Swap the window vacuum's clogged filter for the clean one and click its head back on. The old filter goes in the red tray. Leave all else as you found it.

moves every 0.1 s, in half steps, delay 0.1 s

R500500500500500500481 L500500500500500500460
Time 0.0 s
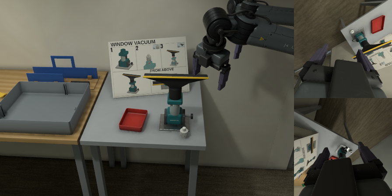C534 R588653562487598484562495422094e669602529 L547628463501598522433485572094e631594432

R490490493502490503500 L490488490498508507460
R472476483506472508500 L475470474496520518460
R450458470511452514500 L458450454493534530500
R435444461517436520500 L445432441487546540500
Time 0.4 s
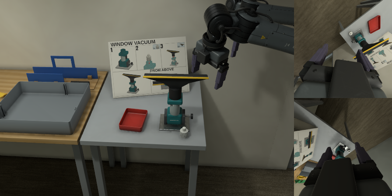C534 R582648558485598486577503436075e668602530 L542622458492598520446479582078e631594430

R428436454520428523500 L439422433481552544462
R425434454521426521500 L438420432475552544500
R425434454524424519500 L438420432471550542500
R423434455524426519500 L439420433470548540500
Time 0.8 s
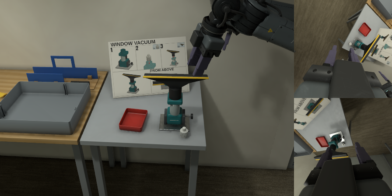C534 R566633548476597492597523489075e662601533 L528604443466593512489484598040e627593422

R423434455526426518500 L449434443474540532500
R425434454528426517500 L464454459480528523500
R426434456529428515500 L480472480488516514500
R426434456531428514500 L492490493
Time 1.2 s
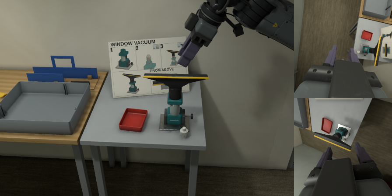C534 R549619539468595497583530548075e650598536 L520593434451587507514500599040e623592419

R426434456532430513500
R425434454534430512500 L500502500500500500500
R428436454536430511500
R429436456536432511500
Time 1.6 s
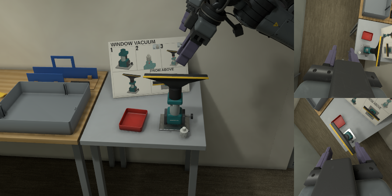C534 R532604529460592502542516589075e636592537 L519593434451587507515500599040e623592419

R441446462530444510500
R458462474522462506500
R476480485512478503500
hold
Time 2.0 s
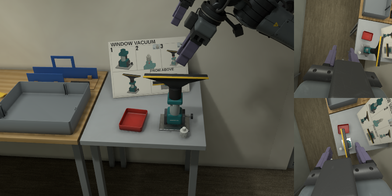C534 R522595523455589505511500599075e627586537 L519593434451587507515500599040e624592419

hold
hold
R500498500
R500498500500500500500
R500500500
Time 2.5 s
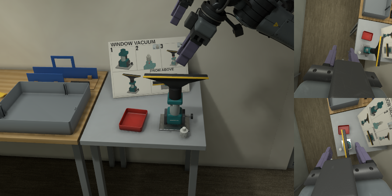C534 R522595523455589505511500599075e627586536 L519593434451587507515500599040e623592419

R500504500 L500502500
R500510500e501510502 L500508500e502510499
R500518500e500518500 L500518500e499520498
R500526500e500528500 L500526500e499528498
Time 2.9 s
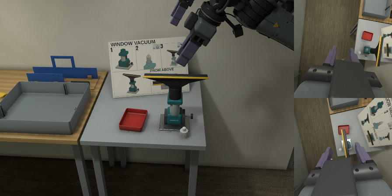C534 R522597523455589505511500599075e627588536 L519594434451587507515500599040e624594419

R500532500e500534500 L500532500e500534500
R500540500e501540502 L500542500e503540500
R501548502e503542500 L500548500e504544499
R500552500e504544502 L500552500e504544499
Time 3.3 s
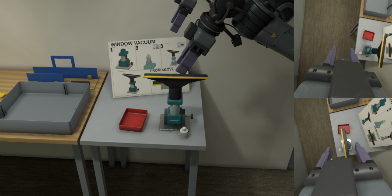C534 R522605523455589505511500599075e627596537 L519603434451587507515500599040e624602419

R500546500e503542500 L500546500e503542500
R500540500e500540500 L500540500e500540500
R500538500e500540500 L500536500e500540500
R500540500e500540500 L500540500e500540500
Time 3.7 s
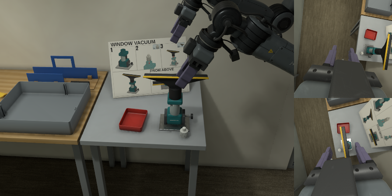C534 R522615523455589505511500599075e627605537 L519613434451587507515500599040e624612419

R500538500e500540500 L500538500e500540500
R500540500e500540500 L500540500e500540500
R500540500e500540500 L500538500e500540500
R500542500e500540500 L500542500e500540500
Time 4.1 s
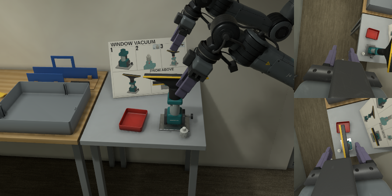C534 R522624523455589505511500599075e627614537 L519622434451587507515500599040e624620419

R500540500e500540500 L500540500e500540500
R500538500e500540500 L500538500e500540500
R500540500e500540500 L500540500e500540500
R500540500e500540500 L500540500e500540500
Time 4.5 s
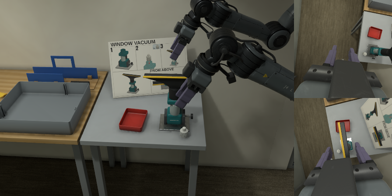C534 R522633523455589505511500599075e627623537 L519630434451587507515500599040e624629419

R500538500e500540500 L500538500e500540500
R500538500e500540500 L500538500e500540500
R500540500e500540500 L500540500e500540500
R500542500e500540500 L500542500e502540499
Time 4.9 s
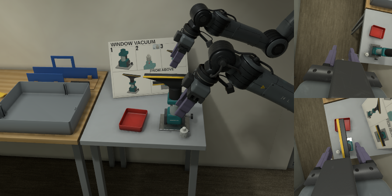C534 R522642523455589505511500599075e627632537 L519639434451587507515500599040e624638419

R500538500e500540500 L500538500e500540500
R500538500e500540500 L500540500e500540500
R500538500e500540500 L500538500e500540500
R500542500e500540500 L500540500e500540500
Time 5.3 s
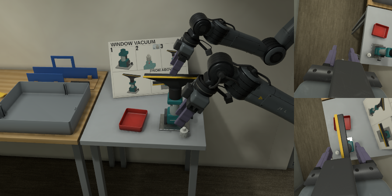C534 R522650523455589505511500599075e627641537 L519648434451587507515500599040e624647419

R500540500e500540500 L500538500e500540500
R500540500e500540500 L500540500e500540500
R500538500e500540500 L500540500e500540500
R500534500e497540500 L500536500e497540500
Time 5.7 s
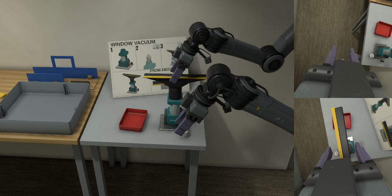C534 R522659523455589505511500599075e627650537 L519657434451587507515500599040e624656419

R500526500e494536499 L500526500e496538501
R500518500e497526500 L500518500e496526501
R500510500e500512500 L500510500e500512500
hold
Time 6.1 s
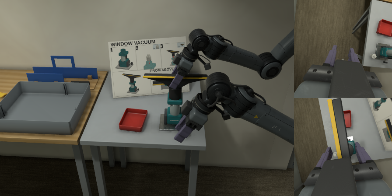C534 R522664523455589505511500599075e627655537 L519662434451587507515500599040e623662419

hold
R500502500500500500460
R500502500500500500460
R500500500500500500460
R500500500
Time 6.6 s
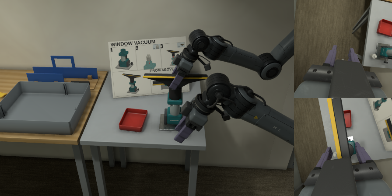C534 R522665523455589505511500599071e627655537 L519662434451587507515500599040e623661419

R500500500500500500460
R500500500500500500460
R500500500500500500460
R500500497500500500490
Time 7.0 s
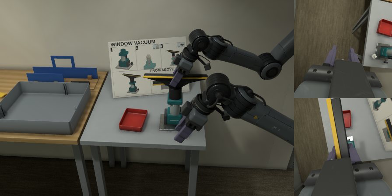C534 R522665523455589505511500599038e627655537 L519662434451587507515500599040e623661419

R500500497500500500490
R500500497500500500490
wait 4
R499492498 L497502500
R500482500 L497504500
R500462500 L498502501
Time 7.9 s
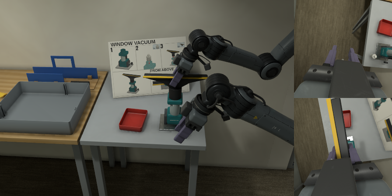C534 R522664523455589505511500599038e626655537 L519663434451587507515500599040e623661419

R500448500
R500442500
R500438500
R500444500
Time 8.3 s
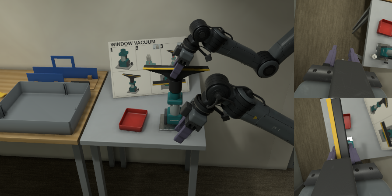C534 R522651523455589505511500599038e622651536 L519663434451587507515500599040e623661419

R498458501
R500478500
R500492500
hold
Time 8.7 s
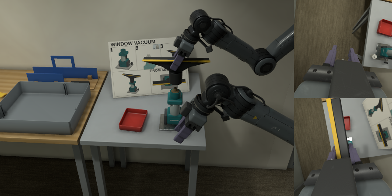C534 R522645523455589505511500599038e619649535 L519663434451587507515500599040e623661419

hold
B500500499
B500500493
B500500481
B500500466
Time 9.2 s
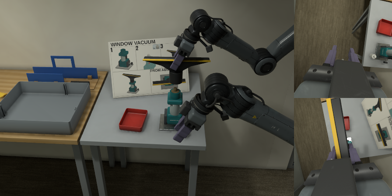C534 R524645527455589506513500599038e621649537 L518663438451587509517500599040e622661420

B500500454
B500500444
B499500436
B499500430
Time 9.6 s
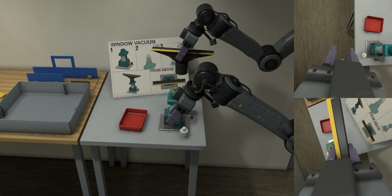C534 R535645553457589513530500596038e632649546 L515663466453587517533500594040e614661431

B500500427
B500500427
B500500431
B500500437
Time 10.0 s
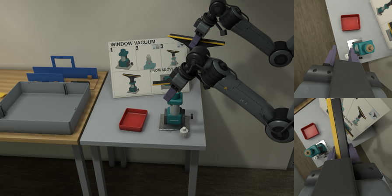C534 R556645583460589522550500587038e650649555 L517663503458587526553500585040e607661446

B499500445
B499500456
B500500468
B500500482
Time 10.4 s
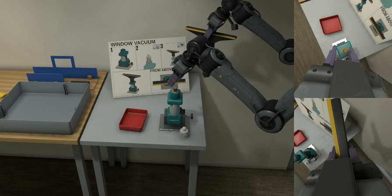C534 R573645599464589528562500579038e662649558 L524663525462587532564500576040e604661457

hold
hold
L499514496 B500500500
L498528494500498500500
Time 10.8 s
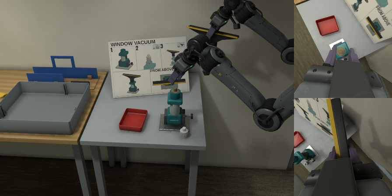C534 R574645600465589528562500578038e663649559 L524664526462587533565500576040e604662457

L498536494
L498536494
L499532498
L500524500
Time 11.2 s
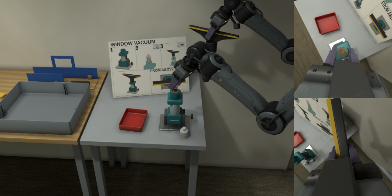C534 R574645600465589528563500578038e663649559 L524672525462587532565500576040e607664455

hold
L500502500
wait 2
L500500500500500500460
hold
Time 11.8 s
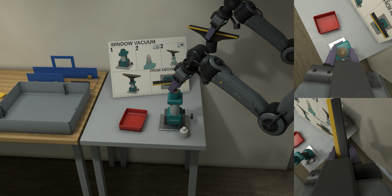C534 R574645600465589528563500578038e663649559 L524673525462587532565500576040e607664455

hold
hold
hold
hold
hold
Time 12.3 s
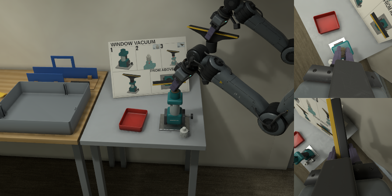C534 R574645600465589528563500578038e663649559 L524673525462587532565500576014e607664455

hold
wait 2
L500486500
L497468500501500502500
L496448501502500503500
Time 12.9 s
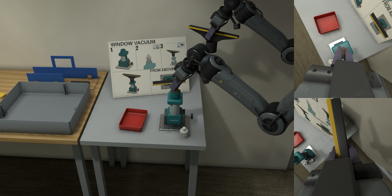C534 R575645600465589528563500578038e663649559 L523670525462586533565500576014e606663455

L490440500504500505500
L458454501504498505500
L423480501504498505500
L403500501505500506500
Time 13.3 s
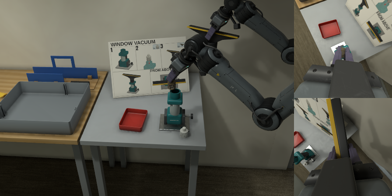C534 R575645600465589528563500578038e663649559 L515661526459584535564500577014e601659460

L400516501506500508500
L402528499506498508500
L404538500505498506500
L414554500505498506500
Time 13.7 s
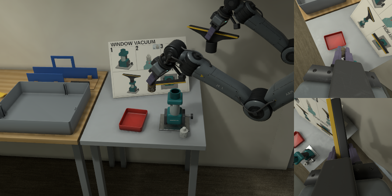C534 R575645600465589528563500578038e663649559 L493666526455581538564500577014e592653464

L426568498505500506500
L446584498
L464592499
L482590499
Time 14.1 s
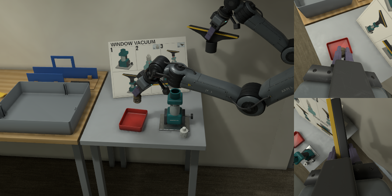C534 R574645600465589528563500578038e663649559 L480683526453579539564500577014e587649464

L494582499
L500566500
L500550500
L500526500
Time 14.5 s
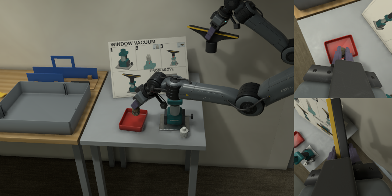C534 R575645600465589528563500578038e663649559 L479698526453579539564500577014e586648463

hold
hold
L500514500
L500530500
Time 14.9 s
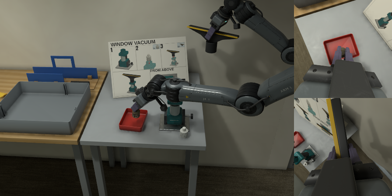C534 R574645600465589528563500578038e663649559 L479700526453579539564500577014e585648463

L500534500
L500532500
L500528500
L500520500
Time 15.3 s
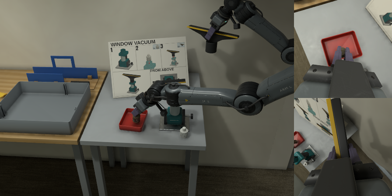C534 R574645600465589528563500578038e663649559 L479707526453579539564500577014e584647463

L500510500
hold
hold
L500500500500500500530
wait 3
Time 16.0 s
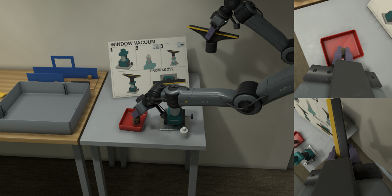C534 R574645600465589528563500578038e663649559 L479709526453579539564500577014e584647463

hold
hold
hold
hold
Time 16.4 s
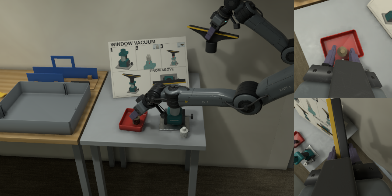C534 R574645600465589528563500578038e663649559 L479709526453579539564500577044e584647463

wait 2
L500478500499498498500
L502454496498496497500
L512438486496496495500
L527438469496496495500
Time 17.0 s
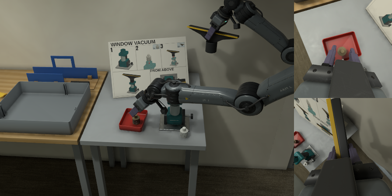C534 R574645601465589528563500578038e663649559 L480700525454580537562500578044e586649463

L549460448496494495500
L567486429495494494500
L576498422494494492500
L576500425495494494500
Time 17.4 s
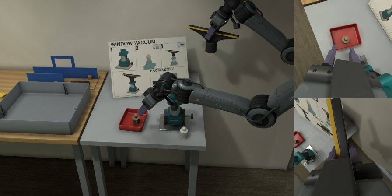C534 R575645600465589528563500578038e663649559 L494694511456584532559500581044e599660455

L582500433496494495500
L591504444496496495500
L597508459
L599510478
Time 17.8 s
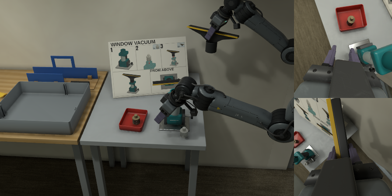C534 R574645600465589528563500578038e663649559 L513695498457585529556500583044e617669447

L590514497
L574520512
L548524524
L526524528
